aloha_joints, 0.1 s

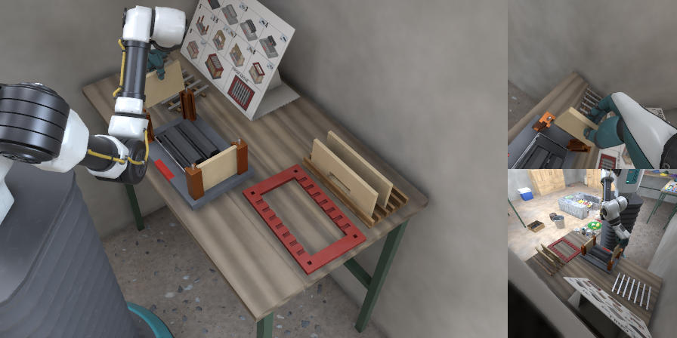R joints 28 4 104 27 -101 -37, 528 -184 233, 7 -6 -100, 68 73 0, 8, tips 16 35 125, 24 58 125, 6 58 126, -10 43 56, -22 42 51. Torso joints 450. Base. Camera -472 -601 1071, 65 11 -76, 16 -99 0
[0.492, 0.064, 1.821, 0.472, -1.760, -0.645, 0.08, 0.016, 0.035, 0.125, 0.024, 0.058, 0.125, 0.006, 0.058, 0.126, -0.010, 0.043, 0.056, -0.022, 0.042, 0.051, 0.450, 0.000, 0.000, 0.000]

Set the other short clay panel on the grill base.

[0.489, 0.058, 1.825, 0.466, -1.768, -0.659, 0.00, 0.016, 0.047, 0.121, 0.023, 0.053, 0.124, 0.006, 0.052, 0.123, -0.010, 0.043, 0.056, -0.022, 0.042, 0.051, 0.450, 0.000, 0.000, 0.000]
